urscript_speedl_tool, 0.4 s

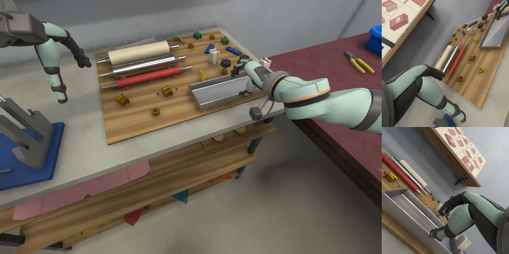R 135 313 408, -22 81 54, -30 -59 75, 47, tips 13 5 105, 20 63 106, 5 67 105. L -207 191 260, 0 100 0, 0 0 -100, 81, tips 13 10 103, 18 -89 104, 3 -89 105. Base. Head 0 34. Camera 393, 0 79 62, 100 0 0

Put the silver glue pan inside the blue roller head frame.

speedl(in_tool([0.000, -0.035, 0.051, 0.00, 0.00, 0.00]), a=5) # right
rq_move(186) # right
set_thumb([0.000, 0.035, 0.001]) # right
set_index([0.000, -0.011, 0.000]) # right
set_middle([0.000, -0.017, 0.000]) # right
speedl(in_tool([0.000, 0.000, 0.000, 0.00, 0.00, 0.00]), a=5) # left
rq_move(0) # left
set_thumb([0.000, 0.000, 0.000]) # left
set_index([0.000, 0.000, 0.000]) # left
set_middle([0.000, 0.000, 0.000]) # left
set_base([0.000, 0.000, 0.000])
set_head([0.00, 0.00])
